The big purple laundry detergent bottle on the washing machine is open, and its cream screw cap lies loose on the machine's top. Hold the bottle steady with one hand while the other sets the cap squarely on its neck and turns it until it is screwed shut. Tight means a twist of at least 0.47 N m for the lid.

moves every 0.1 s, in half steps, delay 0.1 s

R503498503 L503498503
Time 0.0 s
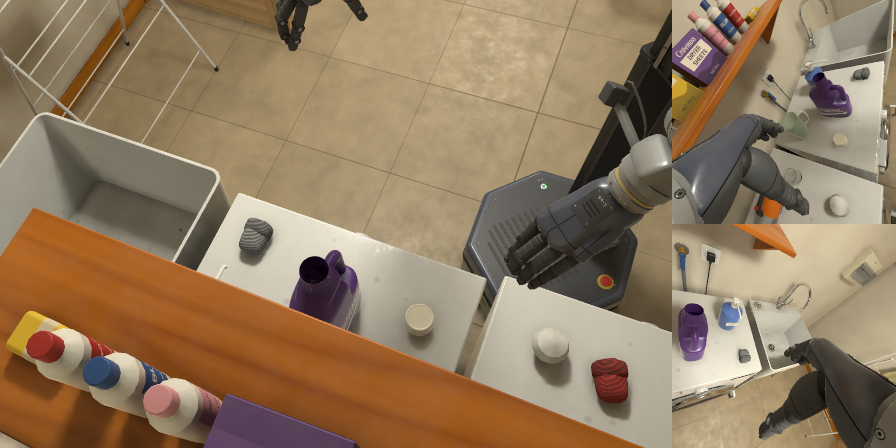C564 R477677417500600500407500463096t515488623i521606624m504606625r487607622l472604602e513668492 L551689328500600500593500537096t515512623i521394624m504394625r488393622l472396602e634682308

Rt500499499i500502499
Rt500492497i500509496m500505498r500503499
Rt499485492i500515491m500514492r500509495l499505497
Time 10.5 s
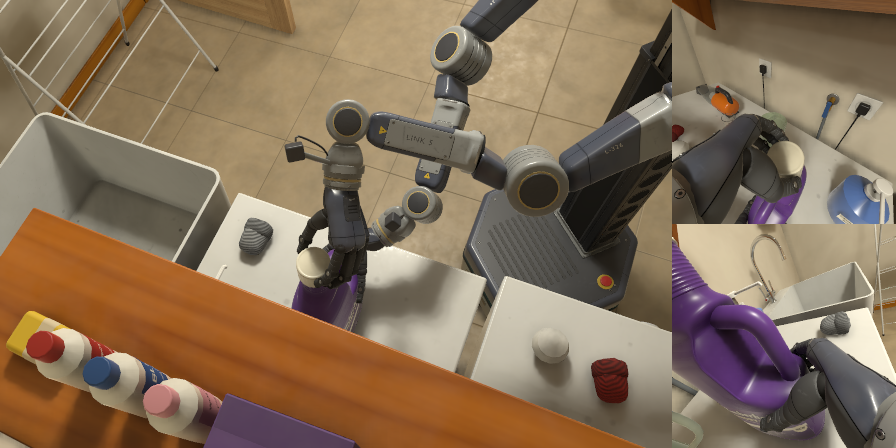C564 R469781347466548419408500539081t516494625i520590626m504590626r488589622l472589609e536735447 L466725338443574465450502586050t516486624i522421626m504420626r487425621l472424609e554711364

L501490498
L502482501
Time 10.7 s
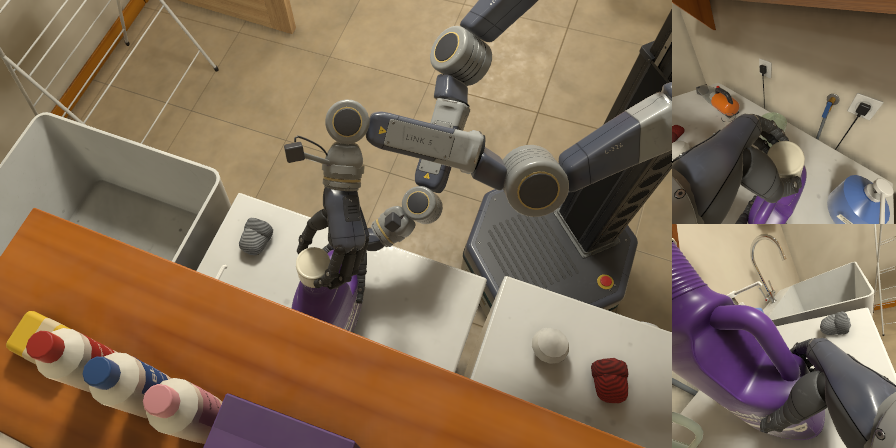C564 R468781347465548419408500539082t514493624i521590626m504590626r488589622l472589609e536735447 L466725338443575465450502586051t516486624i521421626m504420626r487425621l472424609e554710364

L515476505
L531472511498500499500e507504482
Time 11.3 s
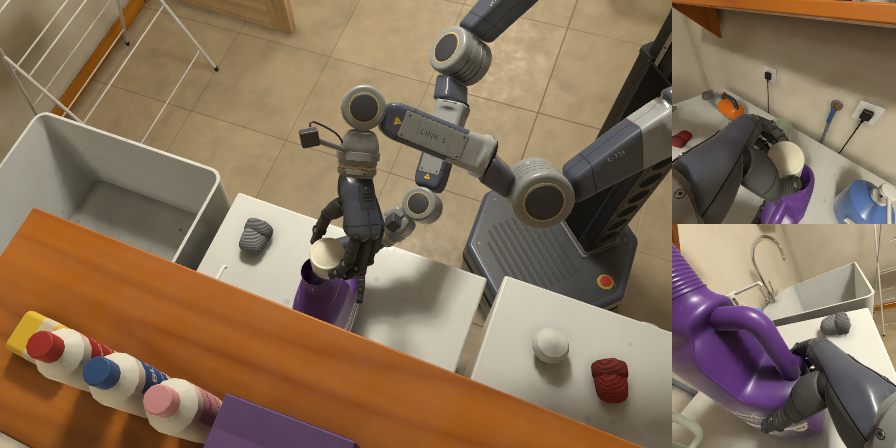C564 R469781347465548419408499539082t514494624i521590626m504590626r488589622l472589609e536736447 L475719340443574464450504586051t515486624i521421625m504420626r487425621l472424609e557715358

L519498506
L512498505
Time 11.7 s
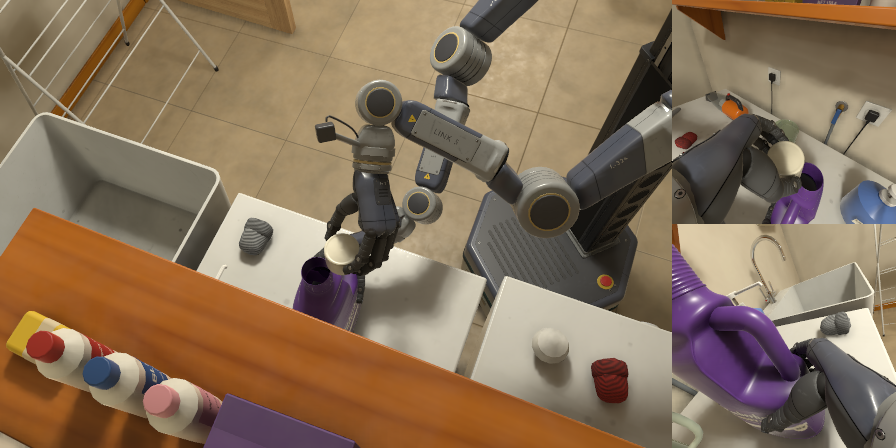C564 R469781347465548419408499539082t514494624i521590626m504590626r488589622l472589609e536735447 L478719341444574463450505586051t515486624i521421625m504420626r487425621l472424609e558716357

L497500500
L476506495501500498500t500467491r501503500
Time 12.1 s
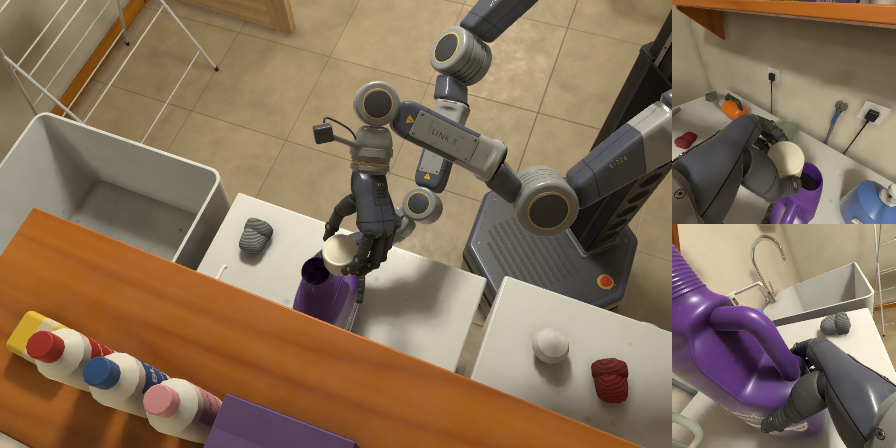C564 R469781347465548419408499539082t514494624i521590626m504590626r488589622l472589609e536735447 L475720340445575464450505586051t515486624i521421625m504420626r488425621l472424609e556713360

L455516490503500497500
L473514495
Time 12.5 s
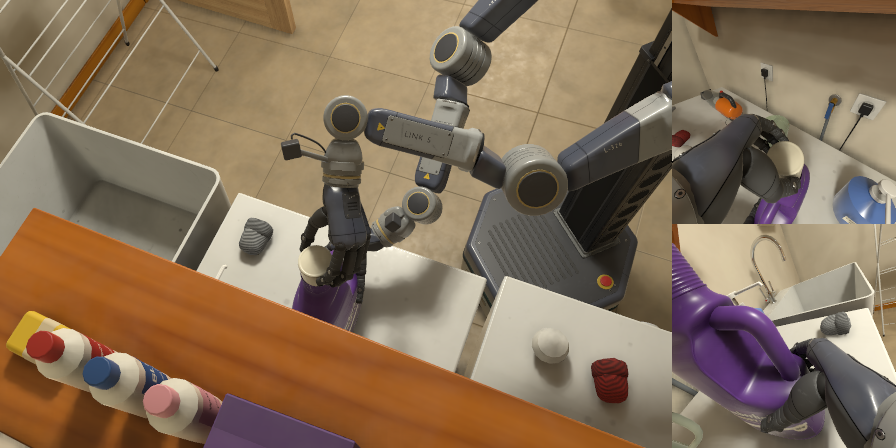C564 R468781347465548419408499539082t515494625i521590626m504590626r488589622l472589609e536735447 L466724338446577465450505586051t514486624i521421625m504420626r488425622l472424609e553709364

L502512501
hold
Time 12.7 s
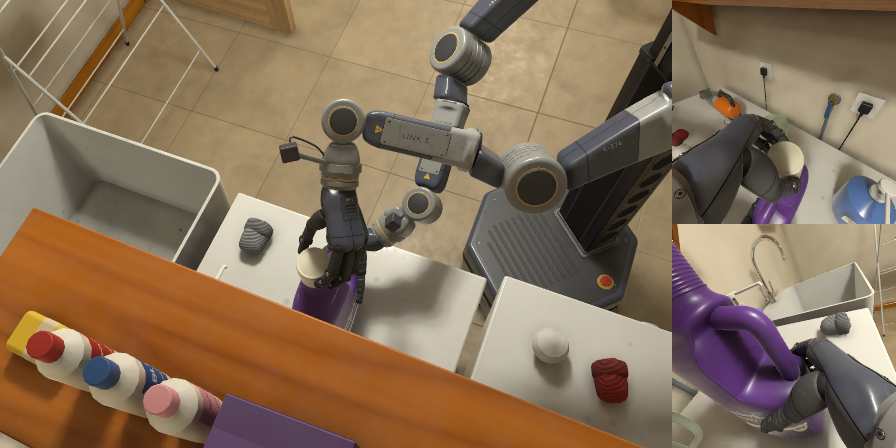C564 R469781347465548419408499539082t515494625i521590626m504590626r488589622l472589609e536735447 L466725338446576465450504586051t515486624i521421625m504420626r488425622l472424609e553709364

L502508501
hold
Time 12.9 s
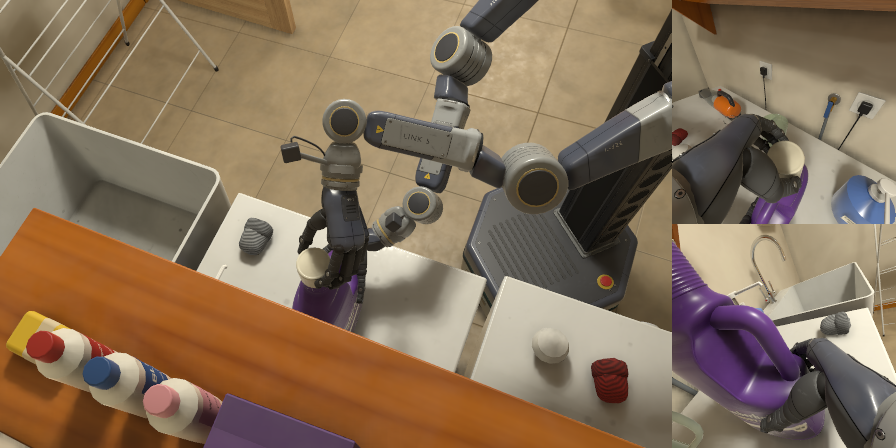C564 R469781347465548419408499539082t515494625i521590626m504590626r488589622l472589609e536735447 L466725338446576465450504586051t516486624i521420625m504420626r488425622l472424609e553709364

hold
Rt500527503 L502502501
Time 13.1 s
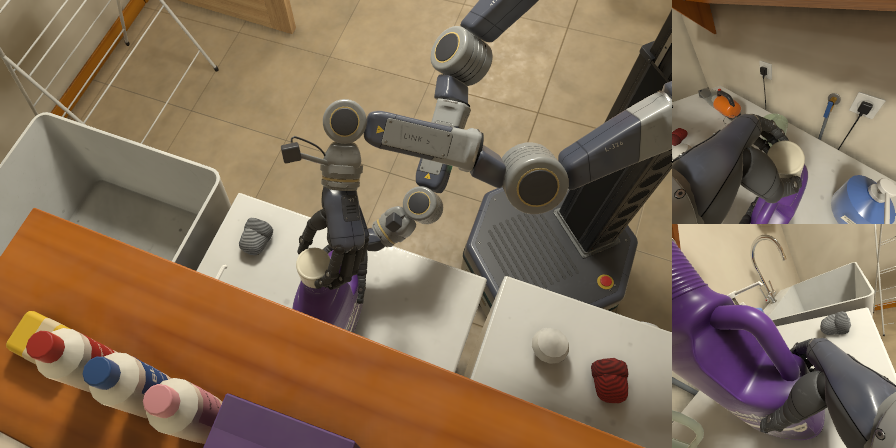C564 R469781347466548419408500539081t515493625i521590626m504590626r487589622l472589609e536735447 L466725338445576465450504586050t516485624i521420625m504420626r488425622l472424609e553709364

L502496501
L502488501
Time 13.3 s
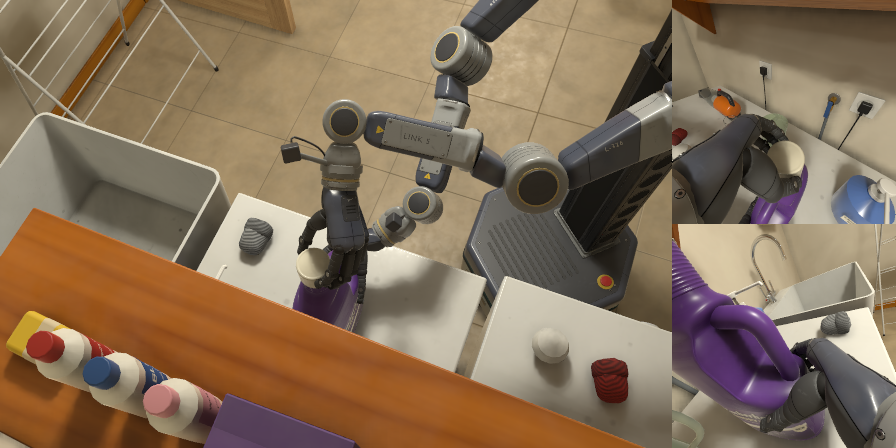C564 R469781347466548419408500539082t515493625i521590626m504590626r488589622l472589609e536735447 L466725338446576465450504586051t516485624i521420625m504420626r488425622l472424609e553709364

L505480504
L519474509499500502500
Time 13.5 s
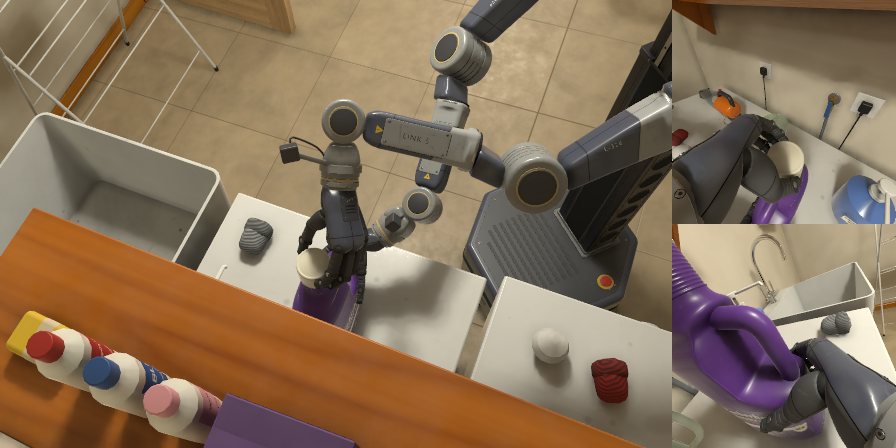C564 R468781347465548419408499539082t515493625i521590626m504590626r488589622l472589609e536735447 L466724337446577465450504586051t515486624i521421625m504420626r488425622l472424609e553708364

L536474510497500503500
L546482511497500503500
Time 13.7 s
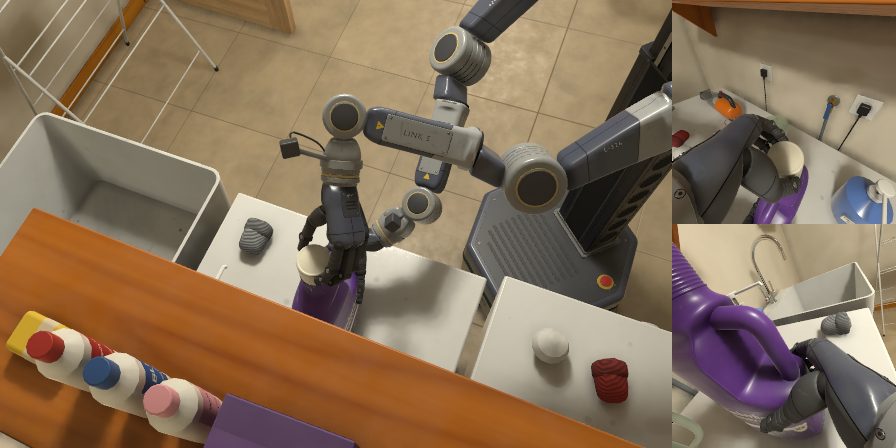C564 R468781347465548419408499539082t515493625i521590626m504590626r488589622l472589609e536735447 L468721339445576465450504586051t515486624i521421625m504420626r488425622l472424609e554710362

L549490511497500503500
L539496510
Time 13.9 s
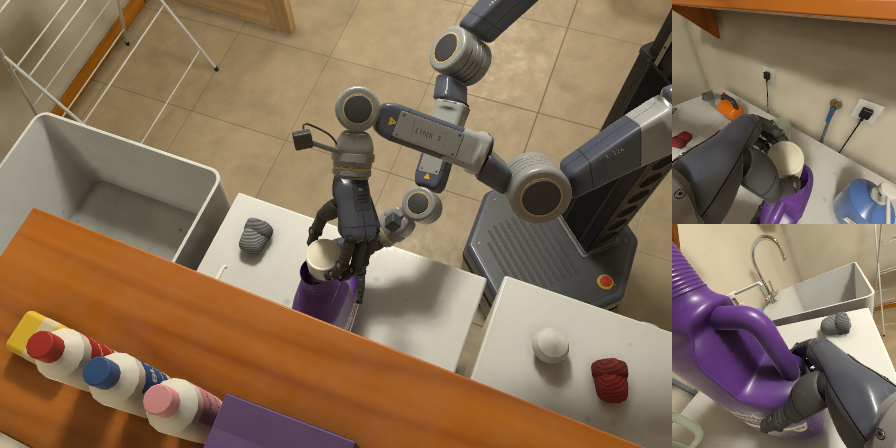C564 R469781347465548419408499539082t515493624i521590626m504590626r488589622l472589609e536735447 L473719340444575464450504587051t515486624i521421625m504420626r488425622l472424609e557714359

L528500508
L516500506497500500500e504504493
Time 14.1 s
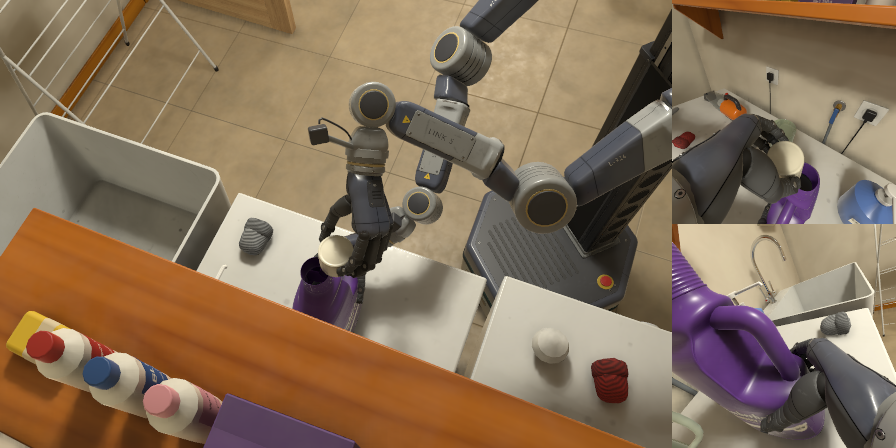C564 R469781347465548419408499539082t515493624i521590626m504590626r488589622l472589609e536735447 L477719340444574464450505587051t515486624i521421625m504420626r488425622l472424609e558716358

Le501496493
L503498503
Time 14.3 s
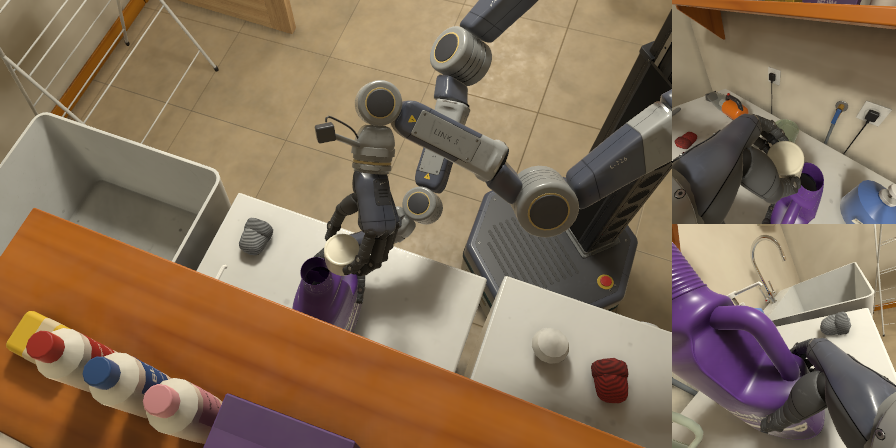C564 R469781347465548419408499539082t515493624i521590626m504590626r488589622l472589609e536735447 L478719341444574463450505587051t515486624i521421625m504420626r488425622l472424609e558716357

hold
hold
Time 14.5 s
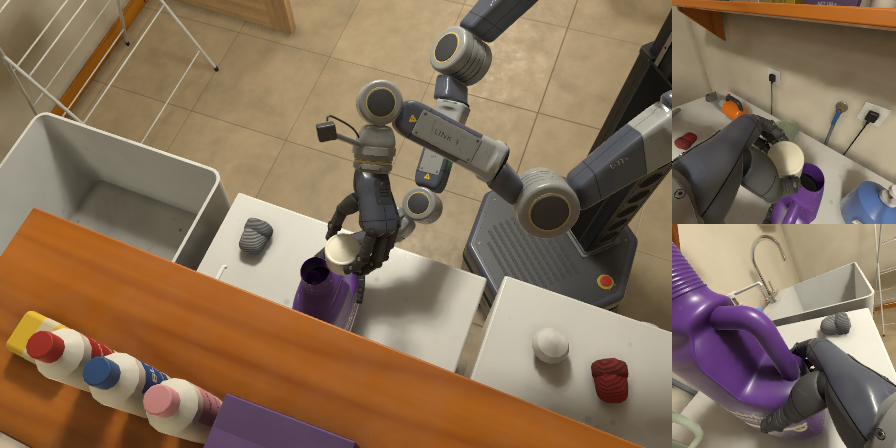C564 R469781347465548419408499539082t515493624i521590626m504590626r488589622l472589609e536735447 L479719341444574463450505586051t515486624i521421625m504420626r488425622l472424609e558716357

L502500501
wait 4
L503500503
hold
L502500501
hold
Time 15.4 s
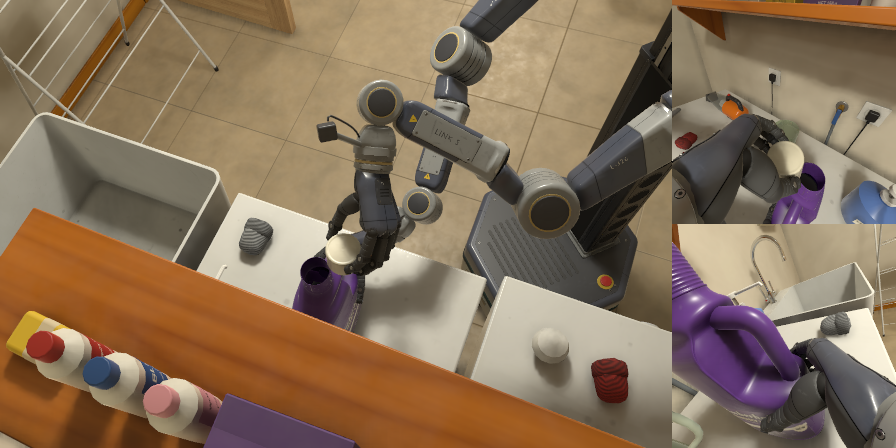C564 R469781347465548419408499539082t515493624i521590626m504590626r488589622l472589609e536735447 L479720341444574463450505586051t515486624i521421625m504420626r488425622l472424609e558716357

L492502501500500506500
L476506495501500514500
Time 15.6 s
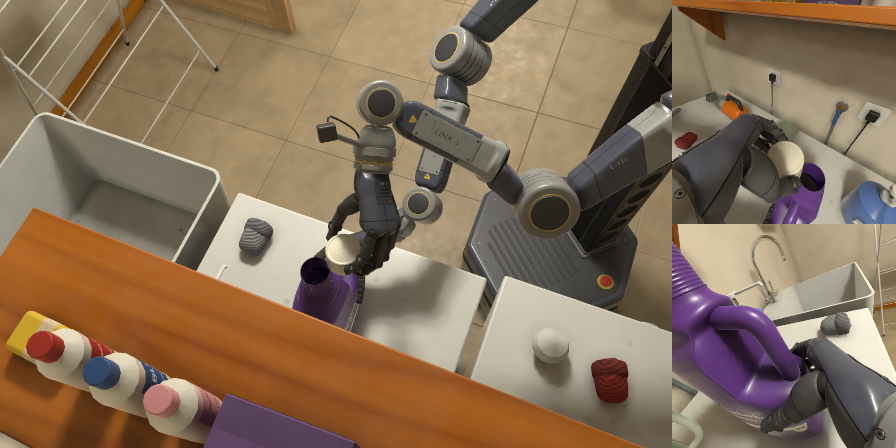C564 R469781347465548419408499539082t515493624i521590626m504590626r488589622l472589609e536735447 L478720341443573463450504586051t515486624i521421625m504420626r488425622l472424609e558717357

L467510492500500518500
L464512493499500520500
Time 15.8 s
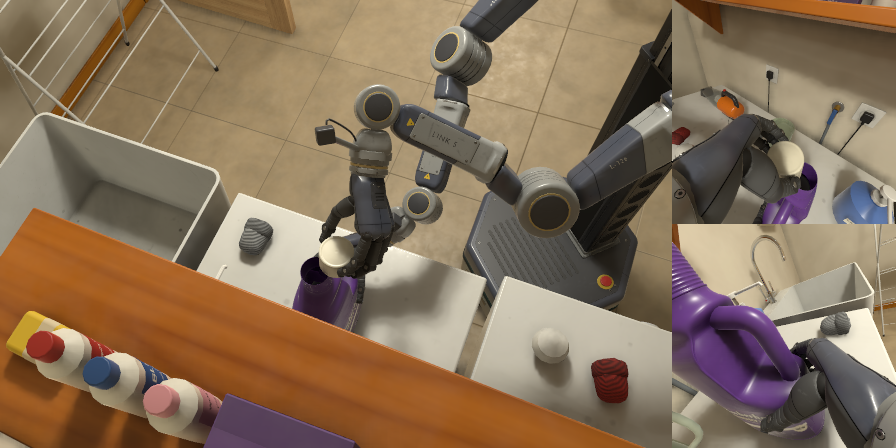C564 R469781347465548419408499539082t515493624i521590626m504590626r488589622l472589609e536735447 L474721340438569463450501586051t515486624i521421625m504420626r488425622l472424609e558717358

L470516495499500520500
L481516497498500514500
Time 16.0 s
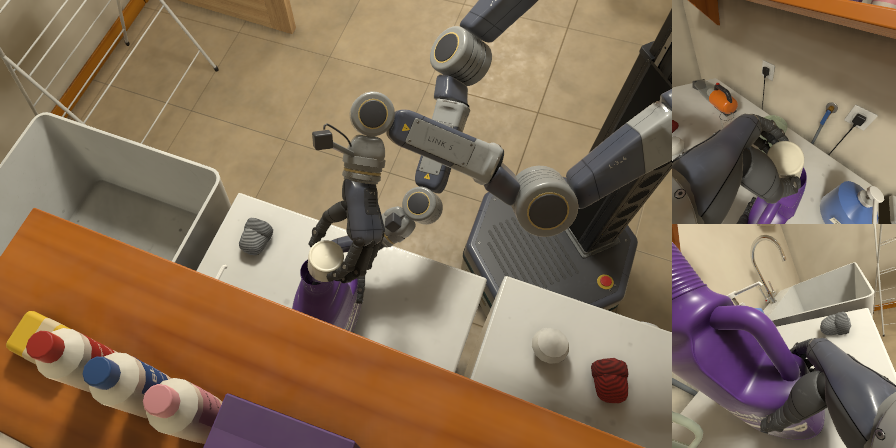C564 R469781347465548419408499539082t515493624i521590626m504590626r488589622l472589609e536735447 L470722339433564463450498586051t515486624i521421625m504420626r488425622l472424609e558718359

L490512499498500509500
L492510501
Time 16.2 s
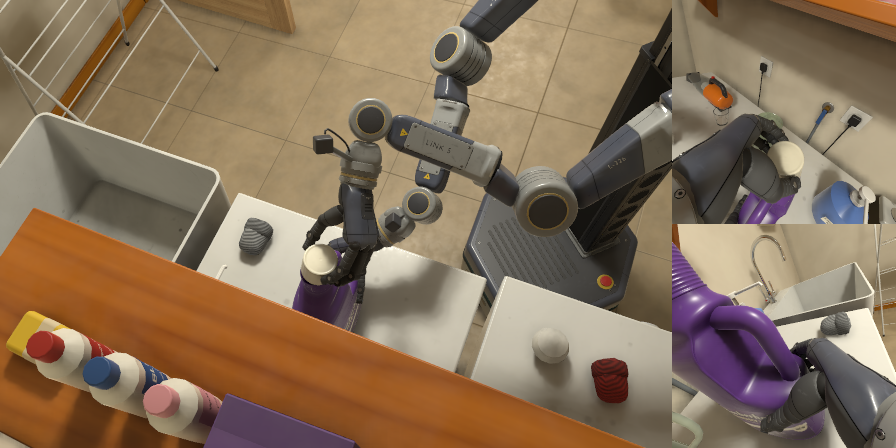C564 R469781347465548419408499539082t515493624i521590626m504590626r488589622l472589609e536735447 L468724338431561462450497586051t515486624i521421625m504420626r488425622l472424609e559719359

L493508499500500500500
L493504499501500496500
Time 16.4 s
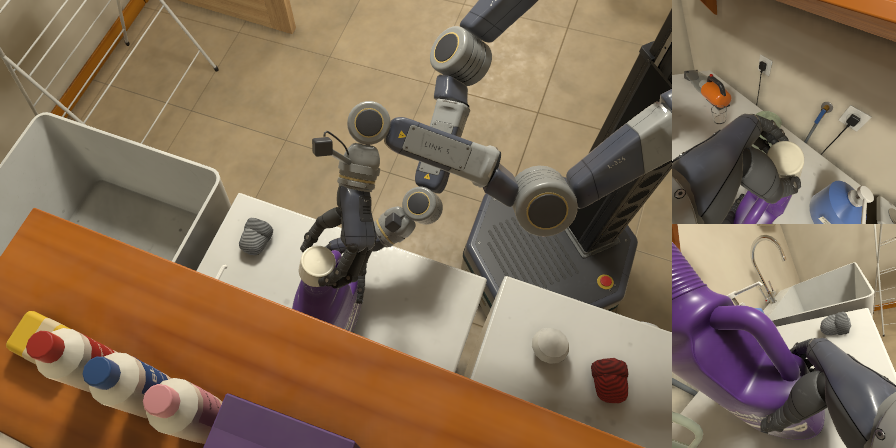C564 R469781347465548419408499539082t515493624i521590626m504590626r488589622l472589609e536735447 L467725338431561462450497586051t515486624i521421625m504420626r488425622l472424609e558719359

L493504499502500489500
L494504500504500483500
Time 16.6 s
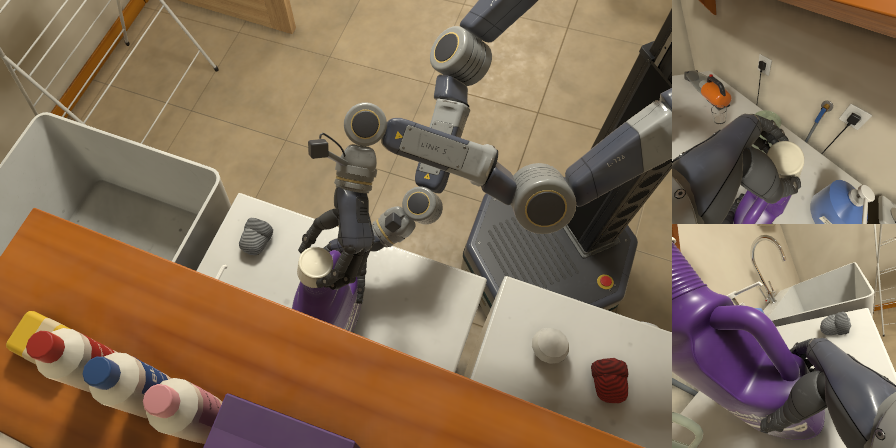C564 R469781347465548419408499539081t515493625i521590626m504590626r488589622l472589609e536735447 L466726338433564463450498586051t515486624i521421625m504420626r488425622l472424609e557717360

L494504500506500478500
L494506500505500476500
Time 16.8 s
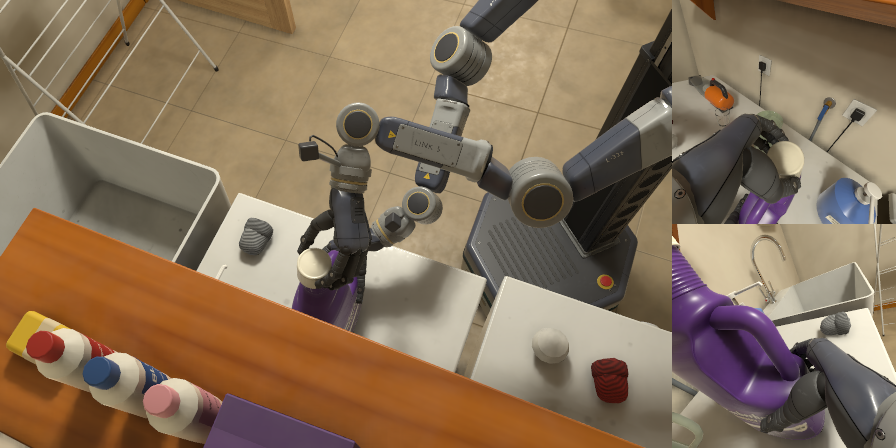C564 R468781347465548419408499539082t515493625i521590626m504590626r488589622l472589609e536735447 L466727338439570464449500586051t515486624i521421625m504420626r488425622l472424609e555714362

L497504500504500480500
L502502501502500489500t502467492i498520496m500512497r500505499
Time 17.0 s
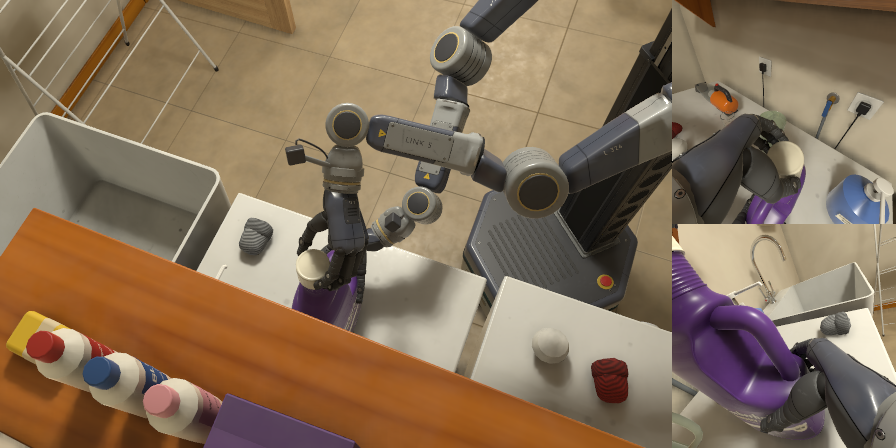C564 R468781347465548419408499539082t515493624i521590626m504590626r488589622l472589609e536735447 L465727338445576465449503586051t515486624i521421625m504420626r488425622l472424609e554710364

Rt499527503m501490499
hold
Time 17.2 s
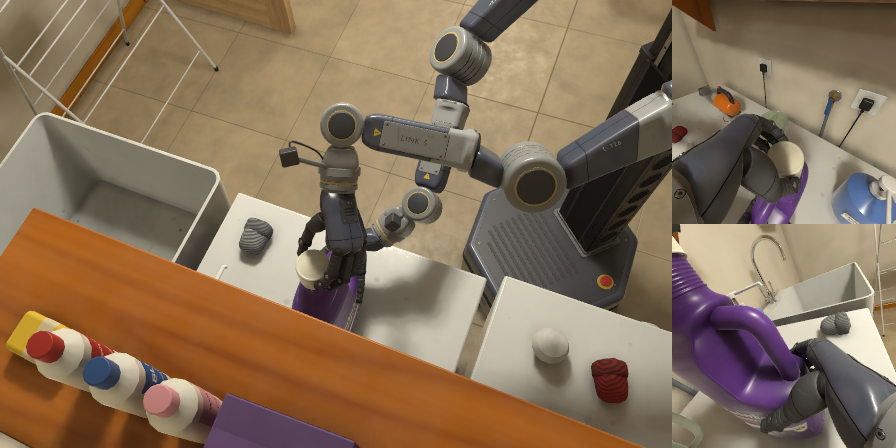C564 R468781347465548419408499539082t514493624i521590626m504590626r488589622l472589609e536735447 L465728338446577465450503586051t515486624i520421625m504420625r488425622l472424609e553709365

hold
L502498501
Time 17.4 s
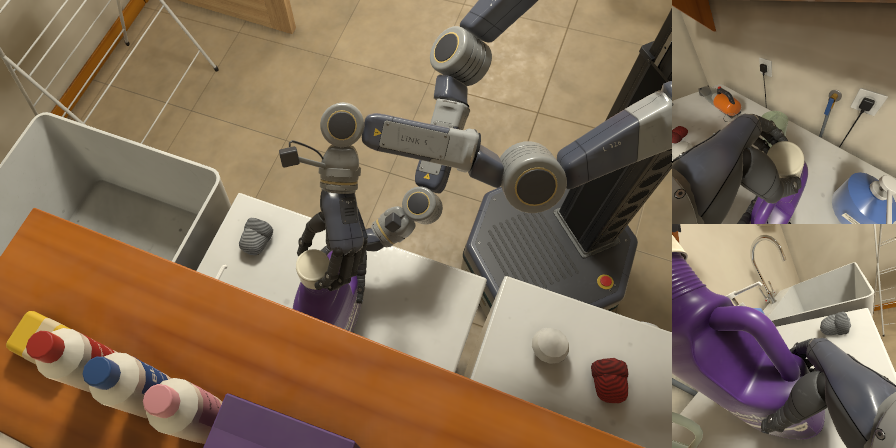C564 R469781347465548419408499539082t514493624i521590626m504590626r488589622l472589609e536735447 L466728338446577465450503586051t515486624i520421625m504420625r488426621l472424609e553709365

hold
L502502501
L502508501
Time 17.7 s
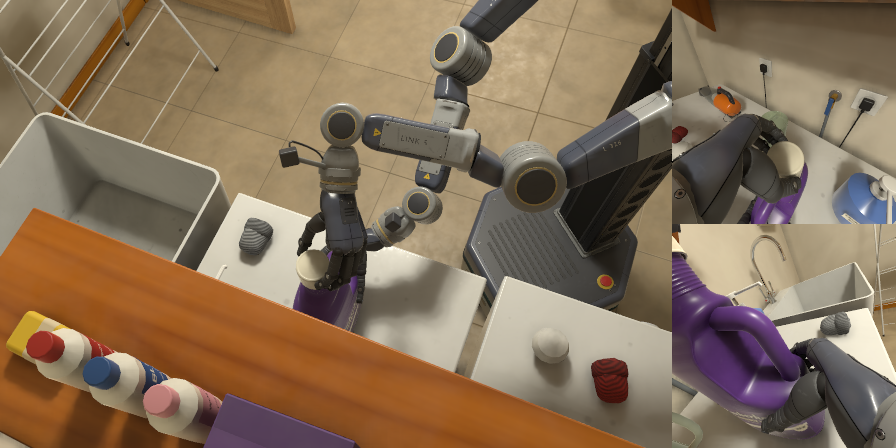C564 R468781347465548419408499539082t514494624i521590626m504590626r488589622l472589609e536735447 L465728338446577465450503586051t515486624i520421625m504420625r488426621l472424609e553709365

L502510501
Rt502527503m500490499 L502510501
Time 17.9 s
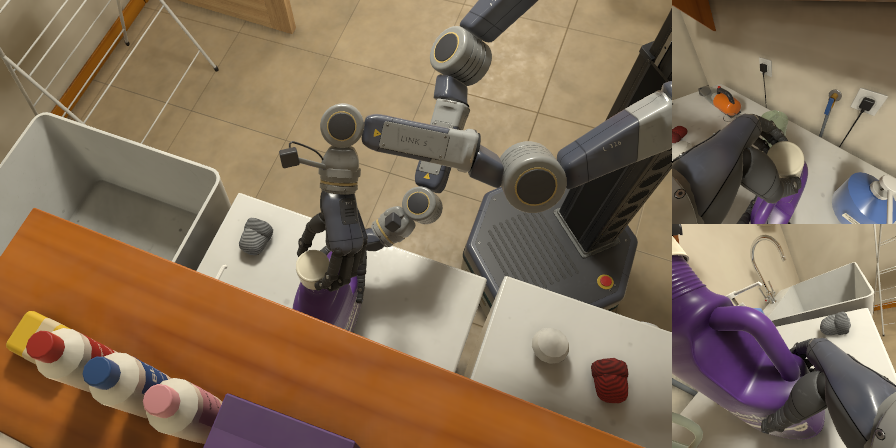C564 R468781347465548419408499539082t514494624i521590626m504590626r488589622l472589609e536735447 L465729338446577465449503586051t515486624i520421625m504420625r488426621l472424609e553710365

L502510501
L503510503
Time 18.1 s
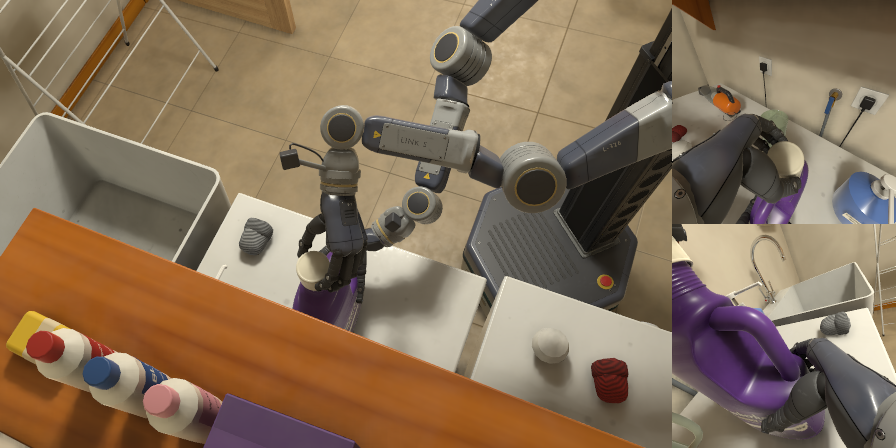C564 R468781347465548419408499539082t514494624i521590626m504590626r488589622l472589609e536735447 L465730338446577465449503586051t515486624i520421625m504420625r488426621l472424609e554710365

L503510503t500466492i500519497
L503510500
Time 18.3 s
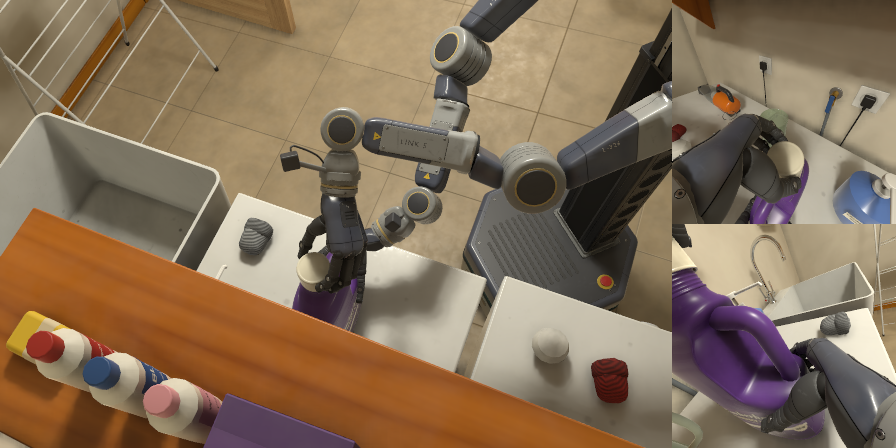C564 R468781347465548419408499539081t514494624i521590626m504590626r488589622l472589609e536735447 L465731338446577465450503586051t515486624i520421625m504420625r488426621l472424609e554711365

L503510500
L503510500
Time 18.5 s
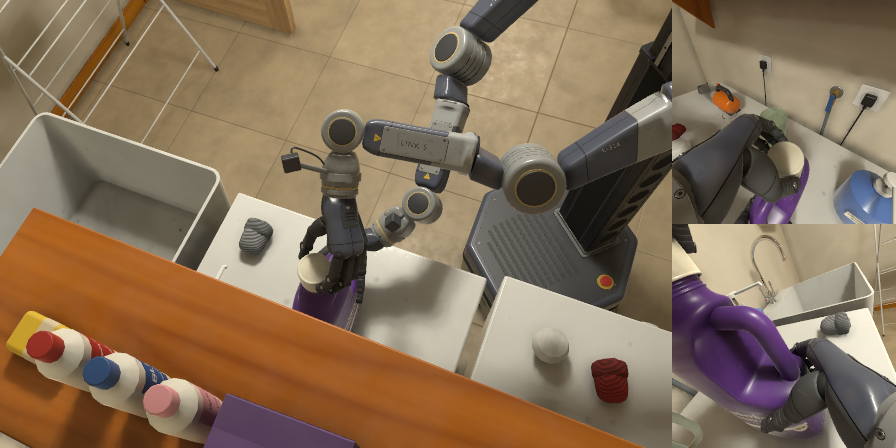C564 R468781347465548419408499539082t514494624i521590626m504590626r488589622l472589609e536735447 L465733338446577465450503586051t515486624i520421625m504420625r488426621l472424609e554712365

L503510503
L503512503
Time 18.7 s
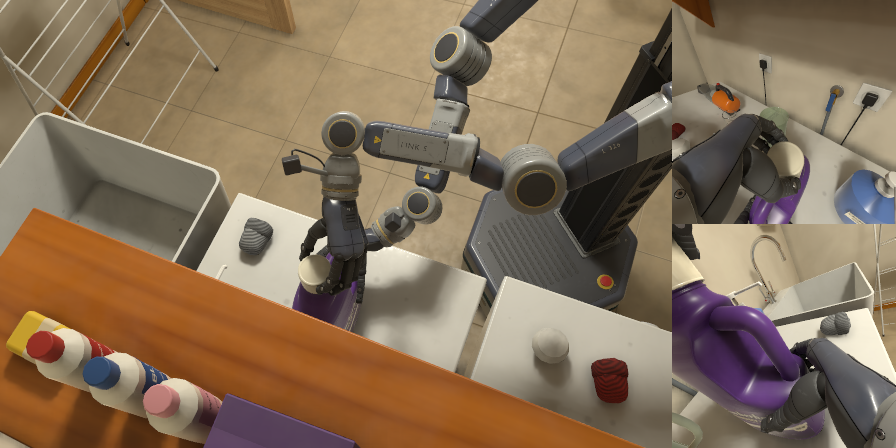C564 R468781347465548419408499539081t514494625i521590626m504590626r488589622l472589609e536735447 L465733338446577465449504586051t514487624i520421625m504421625r488426621l472424609e554712365

R502498501500500500500 L502498501
hold
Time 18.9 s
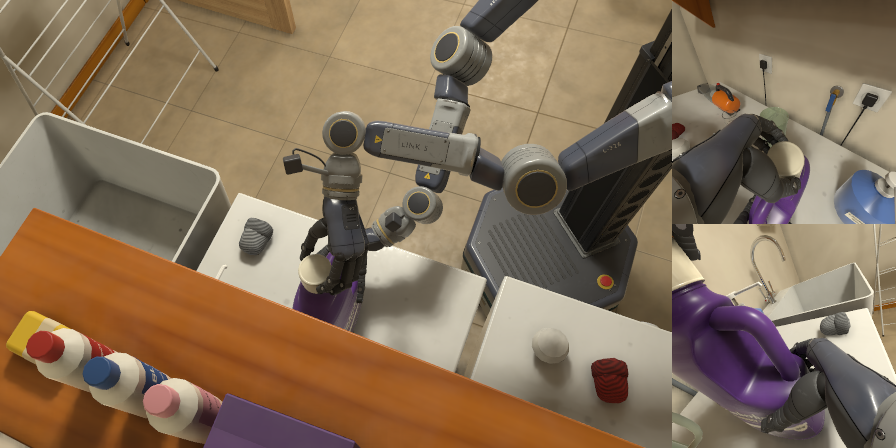C564 R469781347465548419408499539081t514494624i521590626m504590626r488589622l472589609e536735447 L466733338446576465450504586051t514486624i520421625m504421625r488426621l472424609e554712365

hold
hold
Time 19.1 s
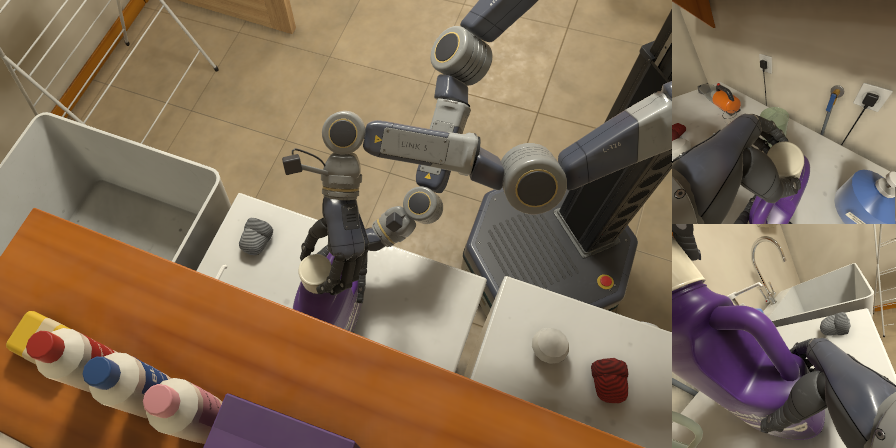C564 R469781347465548419408499539081t515494625i521590626m504590626r488589622l472589609e536735447 L465733338446577465449504586051t514487624i520421625m504421625r488426621l472424609e554712365

hold
hold
L503500500502520501500
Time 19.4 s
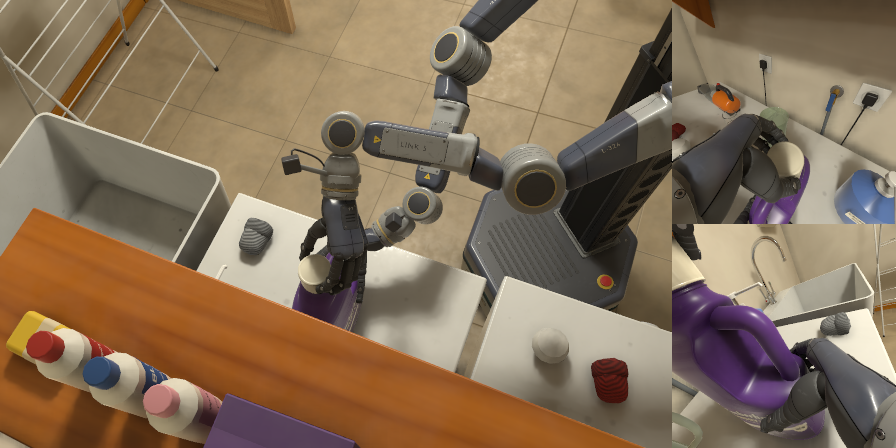C564 R469781347465548419408499539081t515494625i521590626m504590626r488589622l472589609e536736447 L465733338446577465449504586051t514487624i520421625m504421625r488426621l472424609e554712365

L501500498502540501500
L504500495500556500500
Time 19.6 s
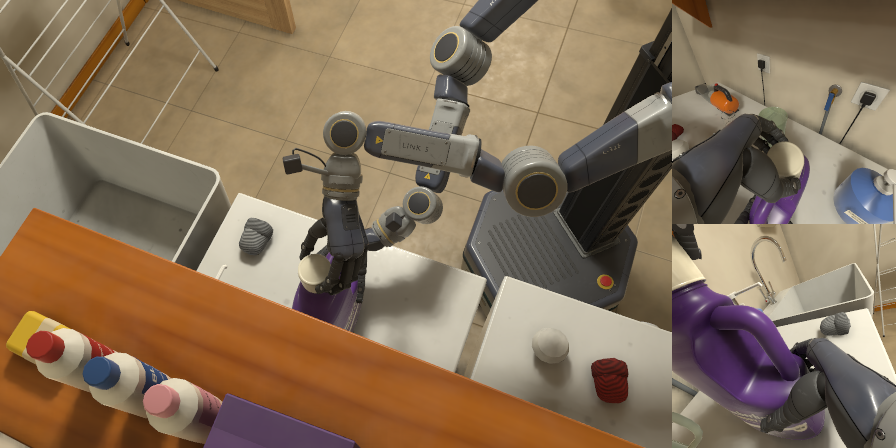C564 R469781347465548419408499539081t515494625i521590626m504590626r488589622l472589609e536735447 L465733338443577471458503591051t514487624i520421625m504421625r488426621l472424609e558717360

L504500495500570500500
L504500495502576501500e570552428
